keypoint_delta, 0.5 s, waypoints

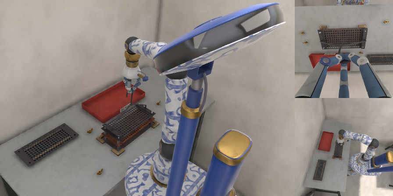R -25 832 1123, -1 100 0, -95 -1 -30, 0, tips 0 -6 147, 6 4 147, -6 4 148. Base. Camera 1130, 4 61 79, 100 -7 0

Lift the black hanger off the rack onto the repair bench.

R506471505505501502496501499t500513493i484490490m516490489 B500500500
